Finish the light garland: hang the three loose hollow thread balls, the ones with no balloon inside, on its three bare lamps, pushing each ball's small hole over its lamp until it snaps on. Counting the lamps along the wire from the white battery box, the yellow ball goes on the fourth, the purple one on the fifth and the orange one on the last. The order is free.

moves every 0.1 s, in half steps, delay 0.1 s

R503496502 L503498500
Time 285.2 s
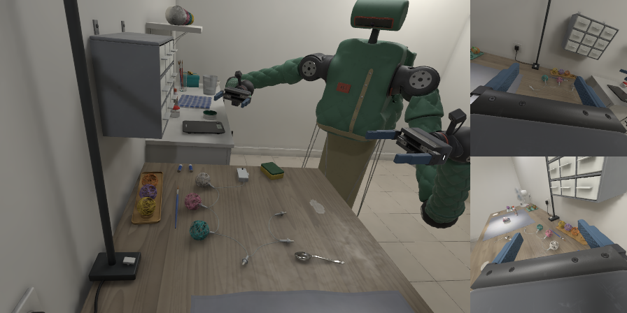C526 R499567513467507406406494533110e508583689 L591553392401507490490495599110e713640453

R502494501 L503494500
R502486501e498492493 L504486501e496488499
R504476501e498482493 L504476501e496478502
R504464501e498470493 L504464501e496466502
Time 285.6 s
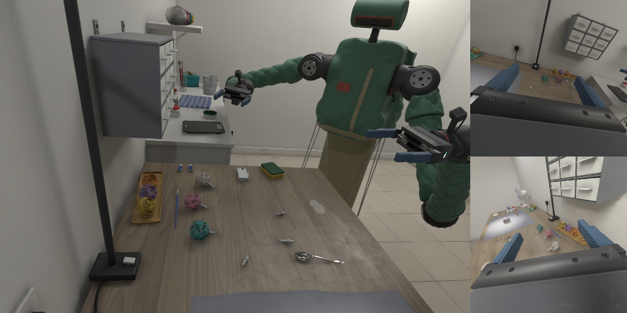C526 R499565513467507406406494533110e508580689 L591551392401507490490495599110e713637452

R503456502e495460493 L504456501e496458499
R503446502e492452494 L503446500e495454493
R503444502e492452494 L503444500e493452492
R502452501e495458493 L503452500e495456496
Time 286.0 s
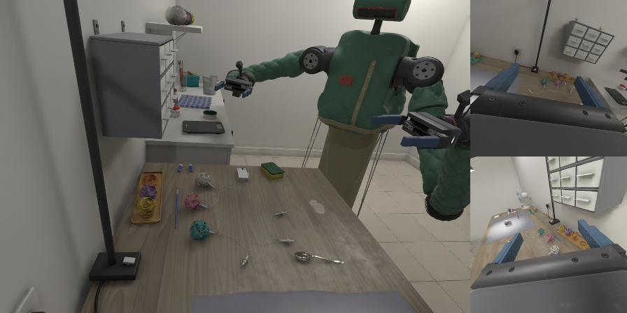C526 R499555514467507406406494533110e508570689 L591540392401507490490495599110e713628452

R503456500e496460492 L503456500e496458499
R504458501e496464492 L503458502e494460501
R503454502e497462495 L503454502e496458499
R503456502e498464493 L503458500e497460500
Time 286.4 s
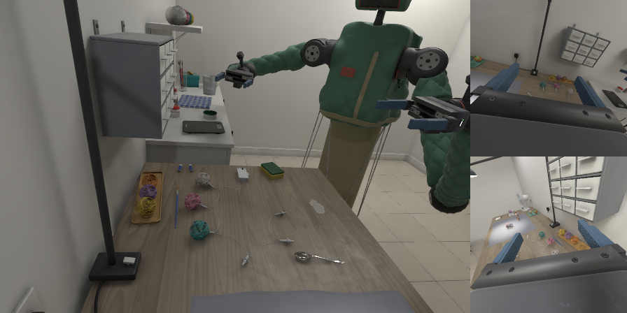C526 R499546513467507406406494533110e508561689 L591531392401507490490495599110e713619451

R503456502e498462493 L503458500e496458499
R504454501e495460493 L504456501e496458499
R503454500e495460493 L504454501e494458498
R502458501e498464493 L503458500e494460501
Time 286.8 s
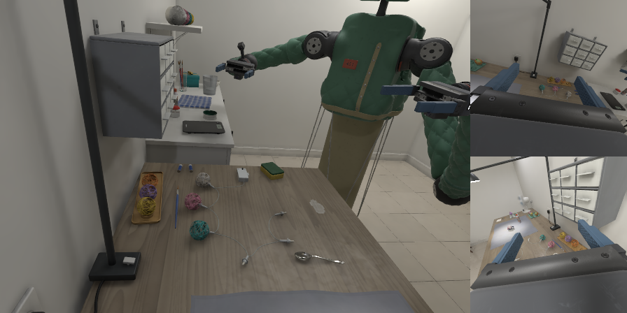C526 R499536513467507406406494533110e507552689 L591522392401507490490495599110e713609451

R503458502e498464493 L503458500e494460501
R503456502e498462493 L504458501e496458499
R503456502e496462492 L504458501e496458499
R504456501e496462492 L504456501e496458499
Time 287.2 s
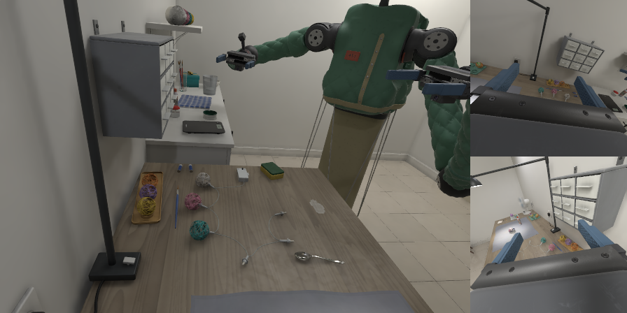C526 R499528513467507406406494533110e508543689 L591513392401507490490495599110e713601452

R504454501e496460492 L503454500e494456498
R503456502e498462493 L503456500e494458501
R503464502e501470493 L504466501e496462505
R503474502e501480493 L504474501e498472506
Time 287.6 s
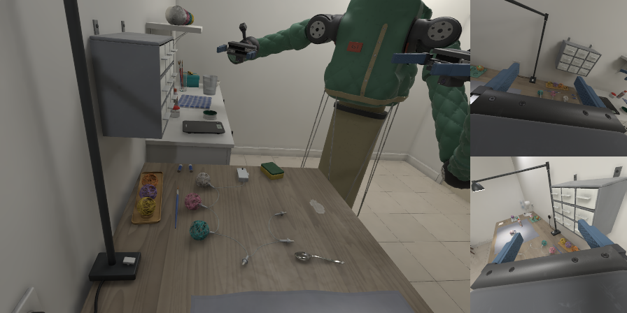C526 R499519513467507406406494533110e508534689 L591505392401507490490495599110e713592452

R503486502e498490493 Le496484502
hold
L503496500
hold
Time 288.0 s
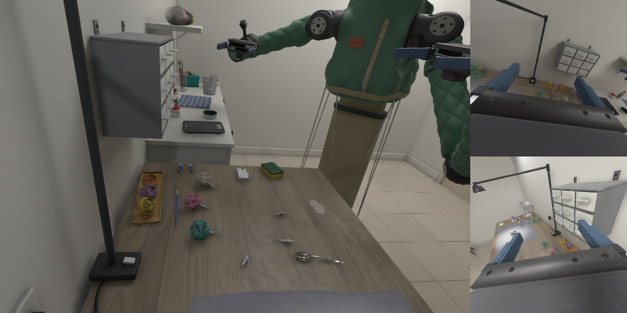C526 R499518514467507406406494533110e508533689 L591503392401507490490495599110e713590453

hold
hold
hold
R498500499500502500500
R490506497500504497500
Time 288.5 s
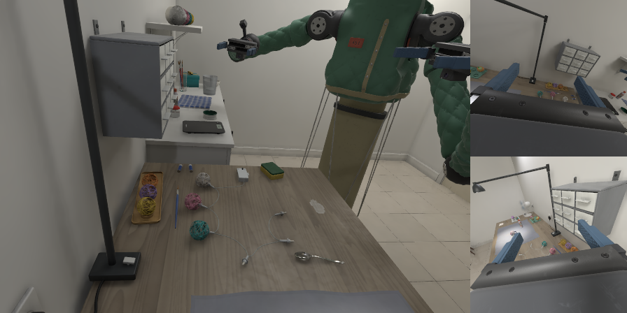C526 R499518513466507406406494534110e508533689 L591503392401507490490495599110e713590452

R481512498501506496500
R472518496501508493500
R468526492502510491500
R462534490502512488500
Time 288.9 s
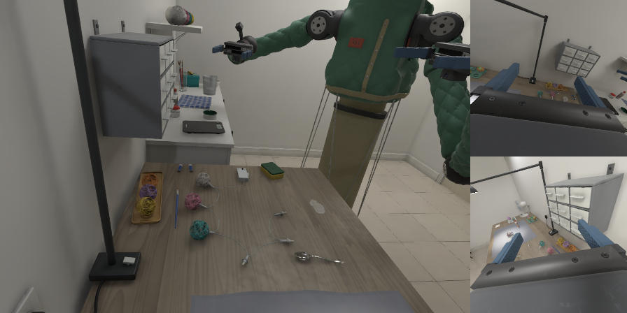C526 R493523512461510408408498539110e509538687 L591503392401507490490495599110e713590452

R456542488503514487500e498536468
R453550485503516487500e497540462
R451554481502518484500e498546455
R450564476504518482500e497550449
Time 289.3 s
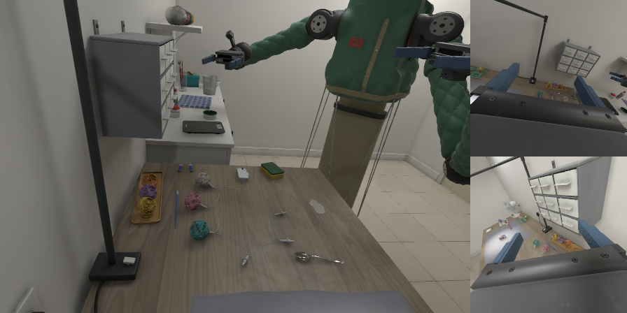C526 R482534508452516414413507549110e509546680 L591503392401507490490495599110e713590453

R451570471505520481500e496552441
R455576467505520481500e495554435
R461580462506520479500e498554429
R468584457506518479500e497552423
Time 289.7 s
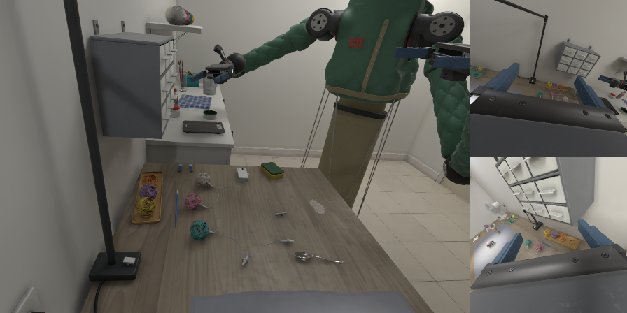C526 R471551501443527422423518562110e509557668 L591503392401507490490495599110e713590453

R474588449508518481500e496550415
R479590443511518480500e495548407
R489586437511518480500e494542401
R498584432509518482500e495538397
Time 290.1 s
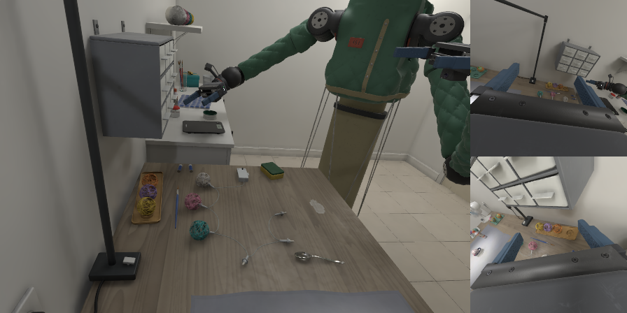C526 R466572488439541432436524573110e508566650 L591503392401507490490495599110e713590453

R505578430511516483500e496532392
R513574426514516486500e496526387
R520568424514514488500e495520384
R525560420513514490500e496514382
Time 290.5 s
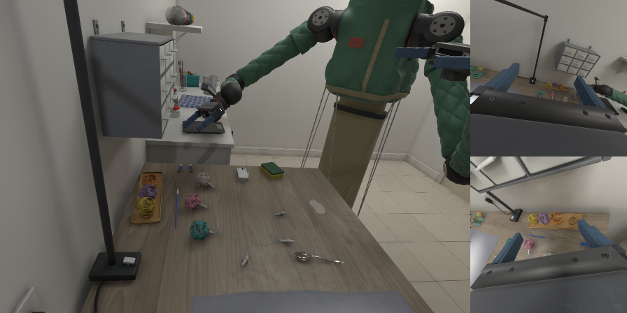C526 R468589471436553444448523582110e507572628 L591503392401507490490495599110e713590453

R527552422512514492500e499508382
R531544420513512493500e501502380
R533534424515512497500e501494383
R533524426513512500500e502490384
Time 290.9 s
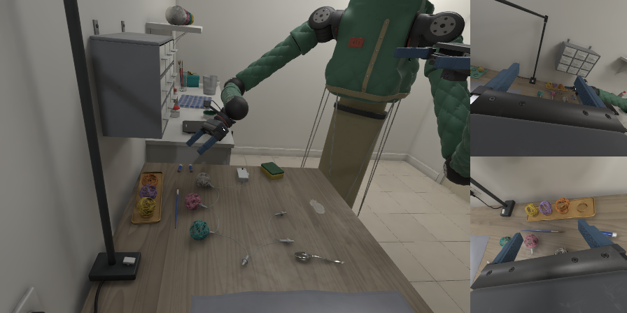C526 R473600454434561456457517589110e507572605 L591503391401507490490495599110e713590453

R532518431512510502500e504486388
R529510438513510503500e507482398
R528502443512510504500e508476399
R525496449509508505500e508474407
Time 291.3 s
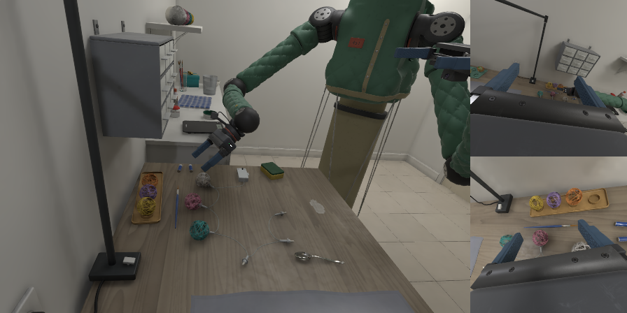C526 R480603439429563468464507593110e507568584 L592503391401507490490495599110e713590453

R523492452508508506500e510476413
R519488457508508509500e512476417
R516488464507508508500e512476427
R514484470505506507500e511476435
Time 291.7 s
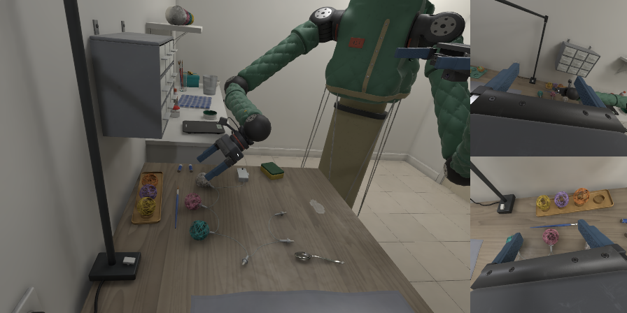C526 R484601429424560476470500595110e509562568 L592503391401507490490495599110e713590453

R511484476505506507500e512478443
R509484479503504505500e513482449
R507486485503504505500e512486459
R506488489e512490466
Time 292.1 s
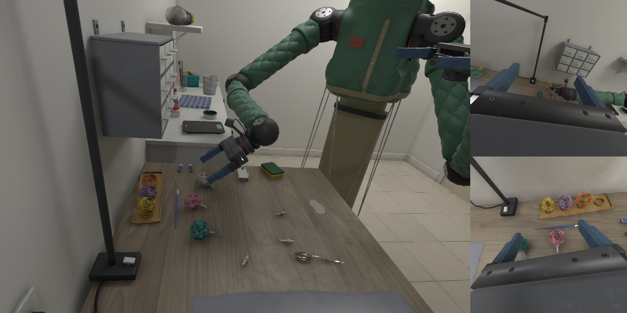C526 R486599424420557481473495596110e510558560 L592503391401507490490495599110e713590453

R503490492500502503500e511494473
Re508498481
R500498503
hold
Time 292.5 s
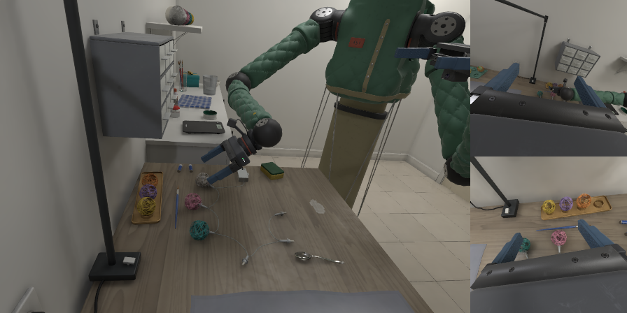C526 R486598423420557482474495596110e510557558 L592503391401507490490495599110e713590453

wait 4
R499494504
hold
R499494504
hold
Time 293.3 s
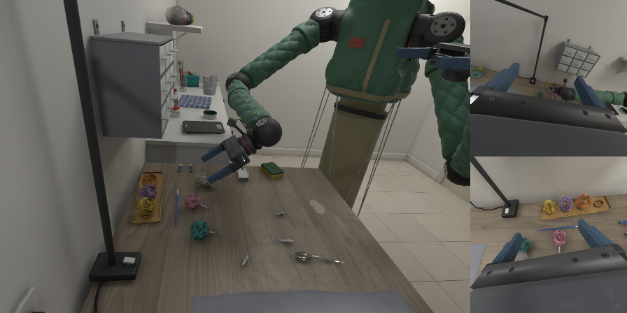C526 R486598423420557482474495596110e510557558 L592503391401507490490495599110e713590453

hold
R472518496500500500460
R443538491500500500460
R424552486500500500460
R417556482500500500478
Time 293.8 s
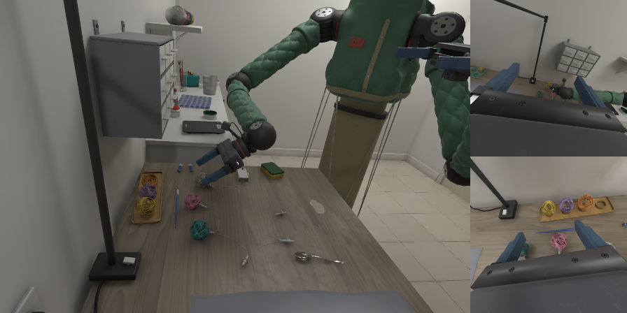C526 R478603421420557482474494596077e511557557 L592503391401507490490495599110e713590453

R417556482
R416554484
R429544487
R446534491497498500500
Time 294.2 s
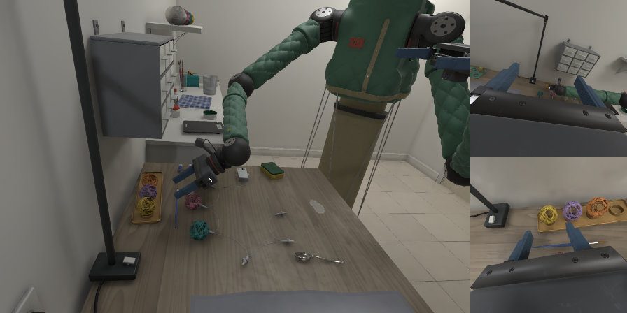C526 R460616417419557483475494597066e515557550 L592503391401507490490495599110e713590453

R467518497
R490504500
hold
hold
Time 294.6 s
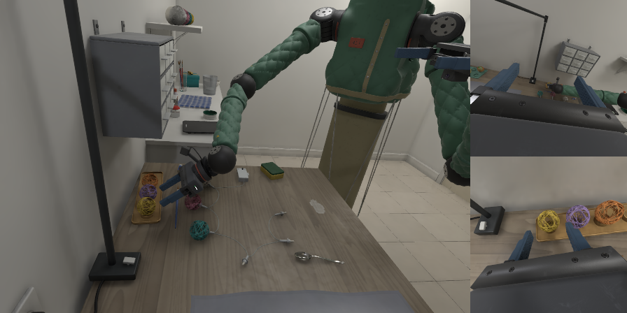C526 R454620416420556481474495596066e516556548 L592503391401507490490495599110e713590453

hold
hold
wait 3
R480512499503500492500
R461526495503500487500
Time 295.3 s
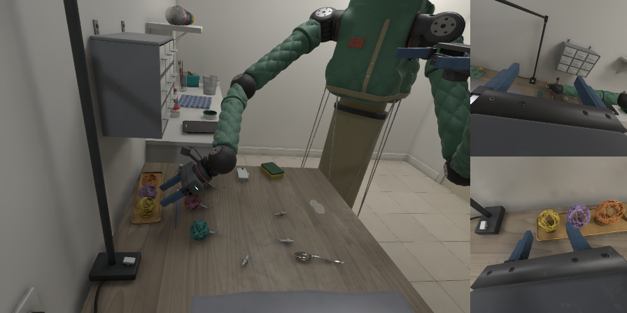C526 R454621416420557481474495596066e516556547 L592503391401507490490495599110e713590453

R457530494502500488500
R461530495
R464526494
R467522497
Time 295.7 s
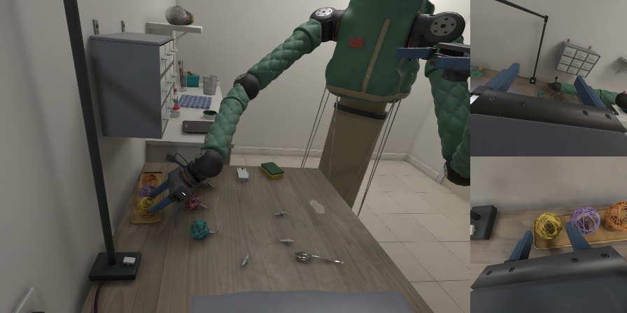C526 R444628413424562483474495596066e521554539 L592503391401507490490495599110e713590453

R482510501
hold
R501496506
R501496506500500500486
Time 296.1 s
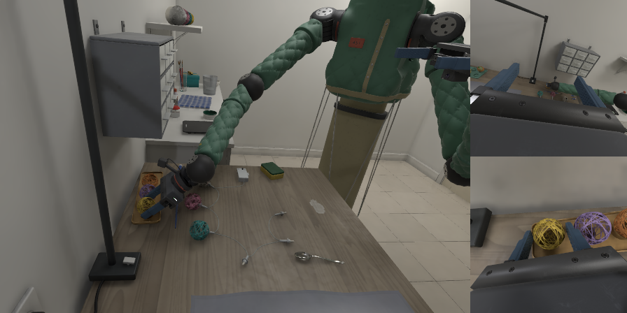C526 R441631413424562482474495596066e523553536 L592503391401507490490495599110e713590453

hold
hold
hold
hold
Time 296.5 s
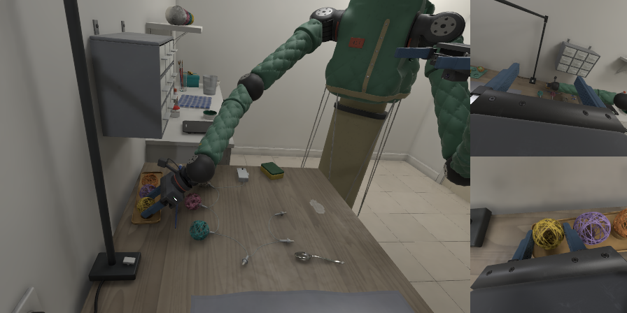C526 R441631413424562483474495596055e523553536 L592503391401507490490495599110e714590453

hold
R501492506
R508478506
R512462507
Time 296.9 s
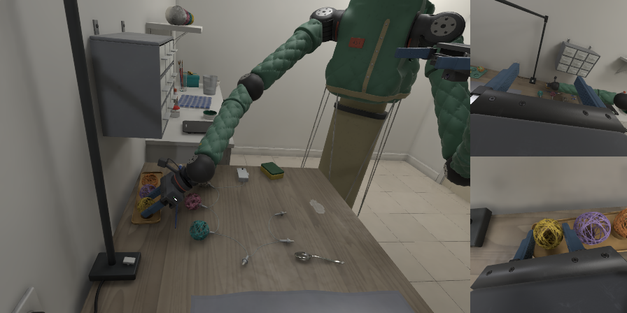C526 R441630413424562483474495596053e522553538 L592503391401507490490495599110e713590453

R515456507
R512458507
R509472505
hold
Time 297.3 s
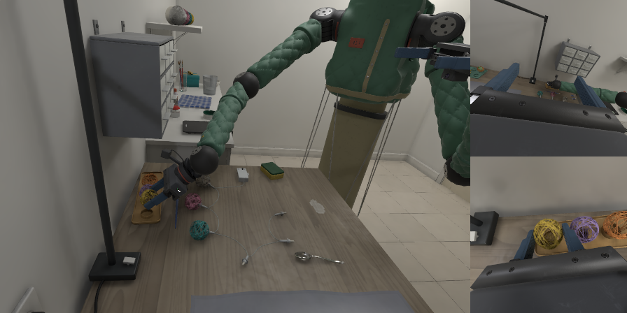C526 R444622414424562482474495596052e517553542 L592503391401507490490495599110e714590453

hold
R500498503500500500497
R500496503500500500496
R500496503500500500509
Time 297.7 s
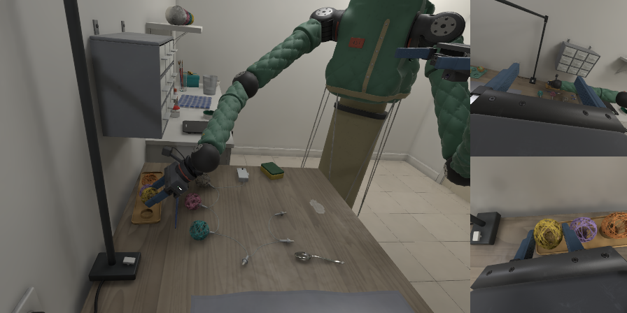C526 R444622413424562483474495596052e518553542 L592503391401507490490495599110e713590453

R517490501501498498490
R547478499502496497500
R544478499
hold
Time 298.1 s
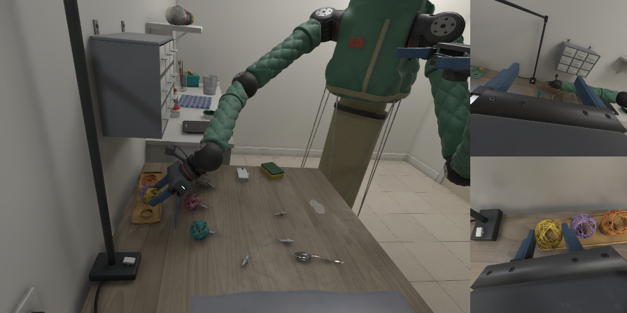C526 R450619413425563482472494596049e516554545 L592503391401507490490495599110e714590453

R502496501500498500504
hold
R500496503500500500500
hold
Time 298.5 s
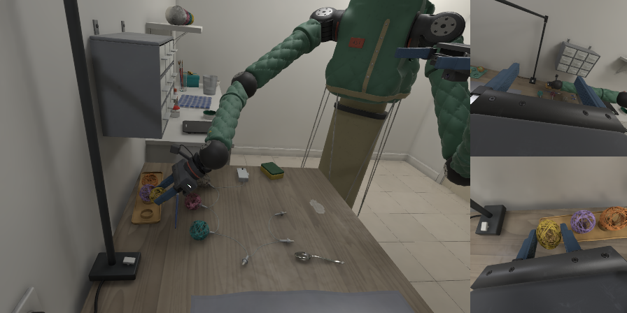C526 R451619413425563482471493595052e516554545 L592503391401507490490495599110e714590453

R502496504
hold
hold
hold
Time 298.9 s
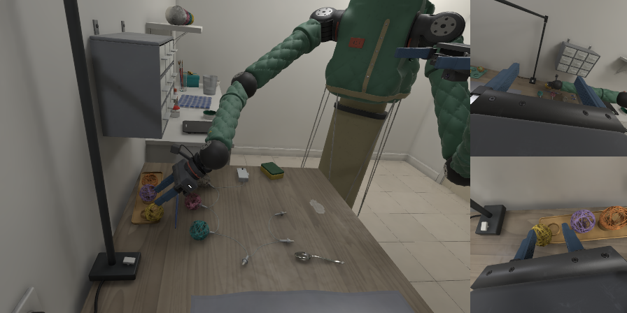C526 R451619413425563482471493596052e516554545 L592503391401507490490495599110e714590453

hold
hold
hold
hold
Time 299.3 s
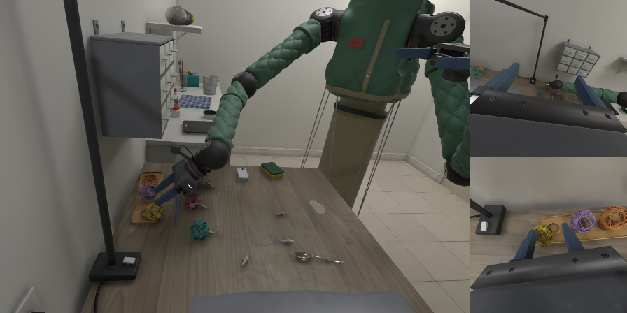C526 R451619413425563482471493596052e516554545 L592503391401507490490495599110e714590453

hold
R510488503507490498508
R523484500512482494513
R528488500516478492500
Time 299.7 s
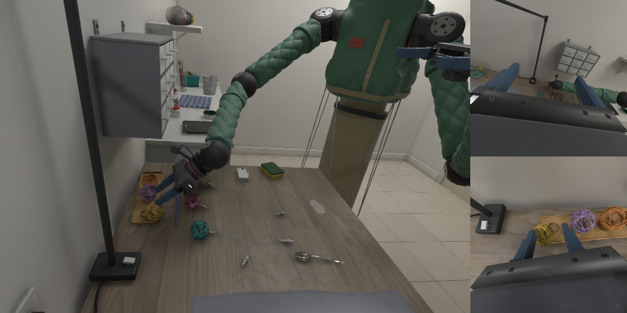C526 R453618413426565480467490594052e514553547 L592503391401507490490495599110e713590453

R530496501519478492504
R528504500516478492500
R524510499513482493500
R514508501508490496500
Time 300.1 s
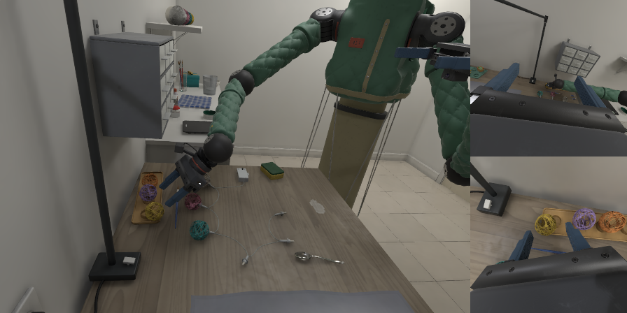C526 R459618412434571478451482585065e513552548 L592503391401507490490495599110e714590453

hold
hold
hold
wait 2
R499496504
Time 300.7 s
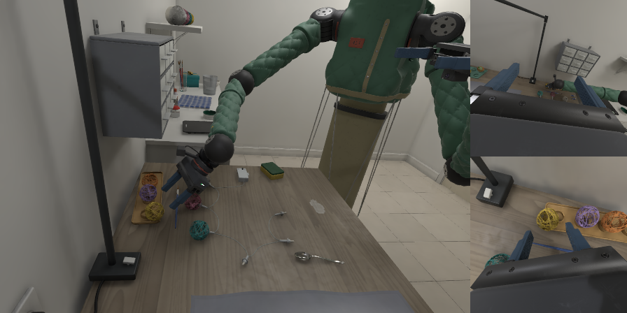C526 R460619412435572478449480584065e513552548 L592503391401507490490495599110e714590453

hold
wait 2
R484516498
R469536491
R466538488
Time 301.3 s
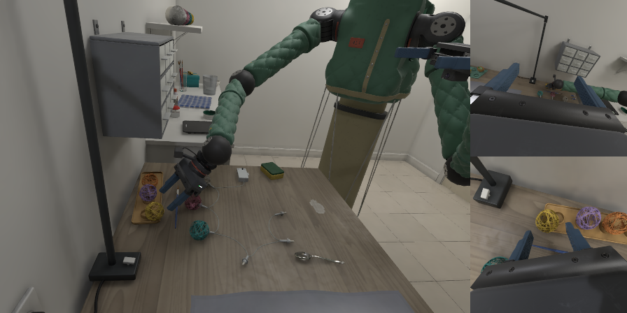C526 R456623411435573478449480584065e515552545 L592503391401507490490495599110e714590453

R469534491
R469532494
R472528496
R484514498
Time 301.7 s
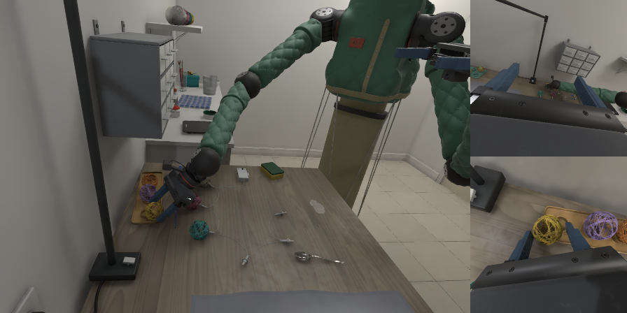C526 R449632408435573478449480584065e521552537 L592503391401507490490495599110e714590453

hold
hold
R501494506500500500483
hold
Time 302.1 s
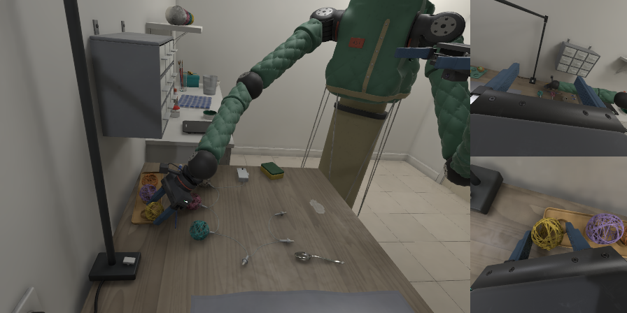C526 R449632408435573478449480584065e522552536 L592503391401507490490495599110e714590453

R500496503
hold
hold
hold
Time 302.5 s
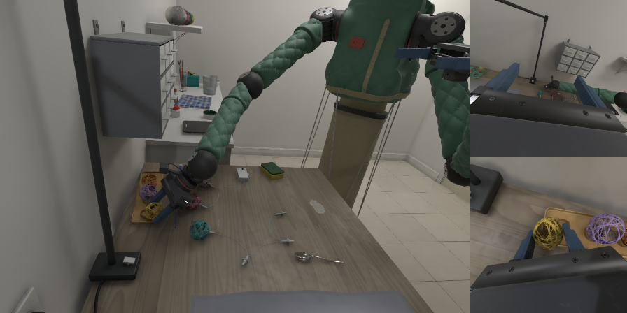C526 R449632408435573478449480584052e522552536 L592503391401507490490495599110e714590453

R502492504
R505476507
R511460509
R512454507
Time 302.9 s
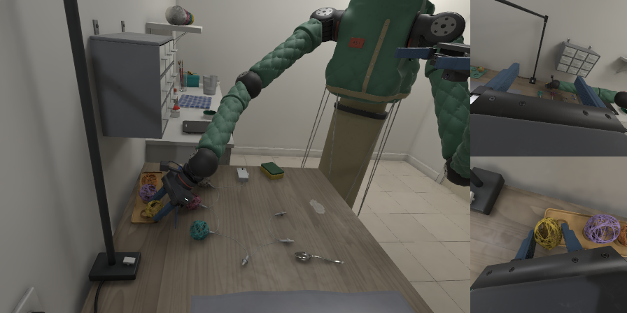C526 R450628408435572478449480584049e519551539 L592503391401507491490495599110e713590453

R511458506
R508472503
hold
hold
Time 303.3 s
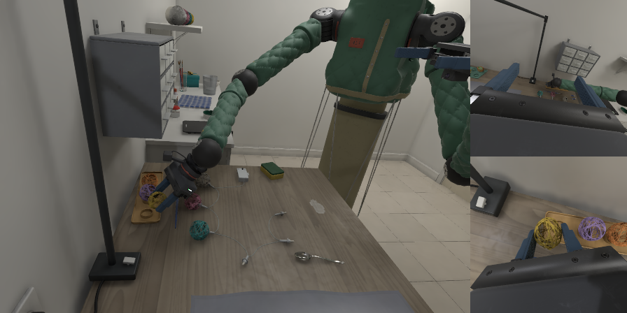C526 R451622409435573478449480584049e517551541 L592503391401507490490495599110e714590453

hold
R532482502498498499500
R566468501497496498500
R587460500497494495500
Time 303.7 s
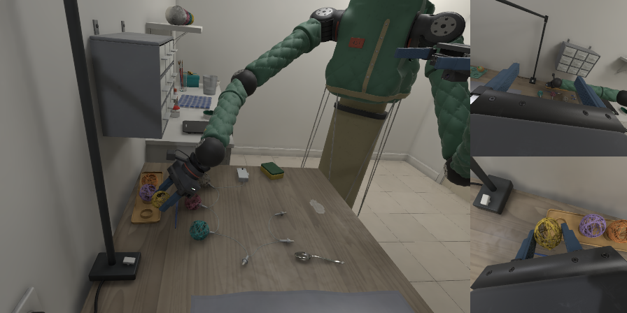C526 R458620408436573476448481583049e515552545 L592503391401507491490495599110e714590453

R597460497495492493500
R606466495492490491500
R609476495489486488500
R611484496486482486500
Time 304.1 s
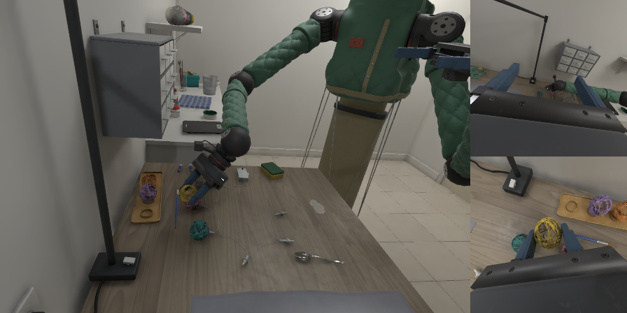C526 R480613407443575467440489580049e513555552 L592503391401507490490495599110e714590453

R613494496484478485500
R612502494484476482500
R606516495484476482500
R585540496484480485500
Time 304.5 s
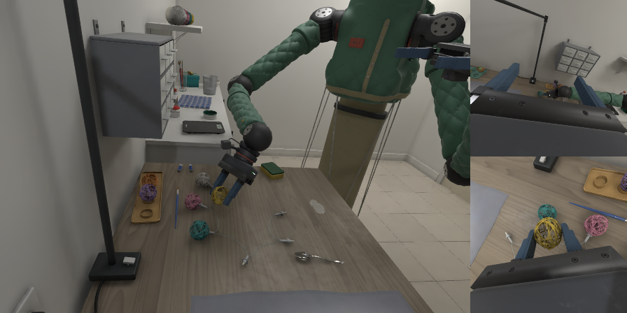C526 R504613406459576450428506569049e513562559 L592503391401507490490495599110e713590453

R560562499489486488500
R534570499493490492500
R520564501495492496500
R510546503497496498500
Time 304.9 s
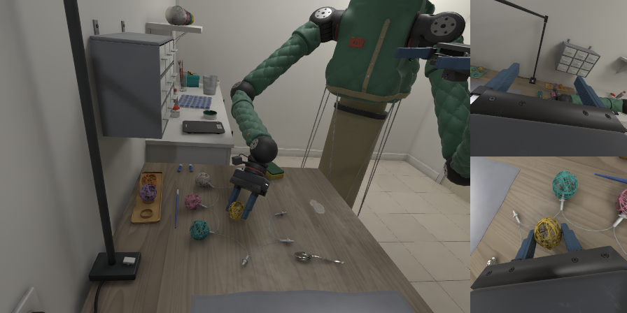C526 R513628405468575442423515562049e517569562 L592503391401507490490495599110e713590453

R502526504
R500516503
R502516504500500500505
R500508503
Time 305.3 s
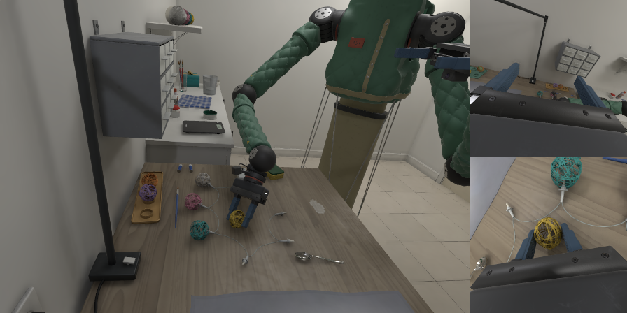C526 R513633405468575442423515562049e519571562 L592503391401507490490495599110e713590453

hold
hold
R500496503500500500512
hold
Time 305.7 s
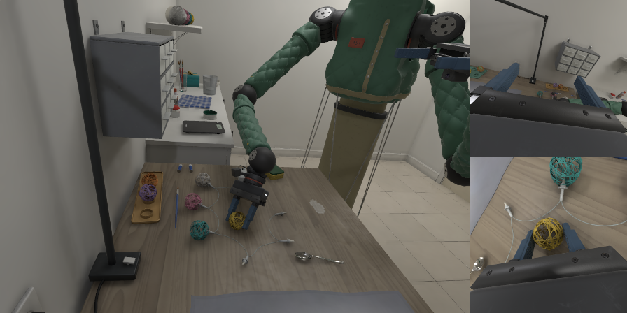C526 R513634405468575442423515562066e519571562 L592503391401507490490495599110e713590453

hold
hold
R509474520
R521450535500498500492
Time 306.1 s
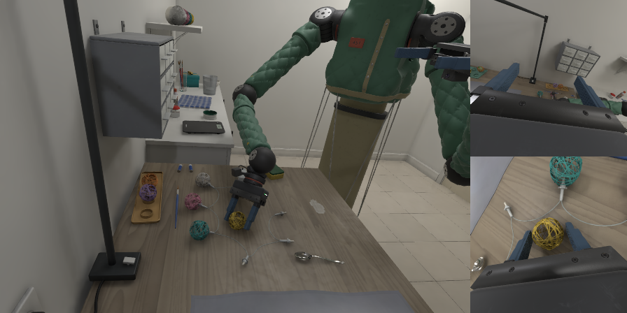C526 R514632406468575442423515562066e518571563 L592503391401507490490495599110e713590453

R527440521500494503500
R533444488503488505478
R529458447507482508500
R526474416507478511490
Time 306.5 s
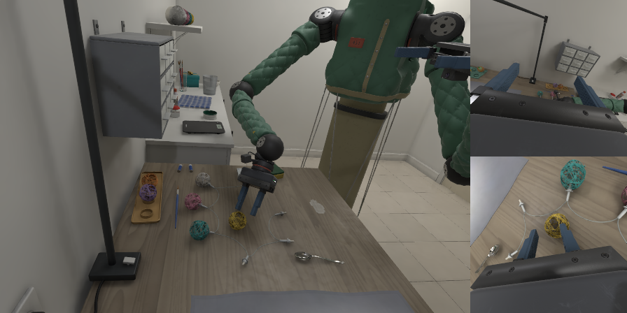C526 R520621404471575441417511555044e516566560 L592503392401507490490495599110e714590453

R522496408508478512500
R514510414507478511500
R503528438505482507500
R496536463503490505500
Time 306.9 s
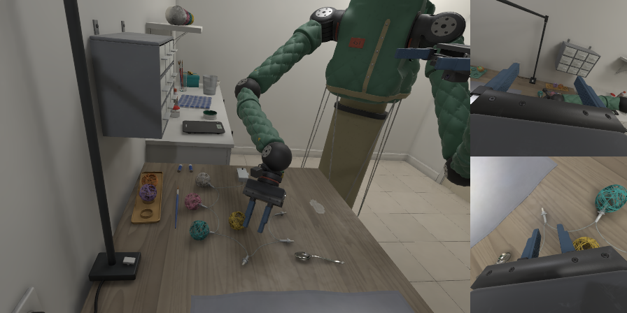C526 R523624385474576441409502542034e523560543 L592504391401507491490495599110e713590452

R496526486500496503500
L499496504
hold
hold
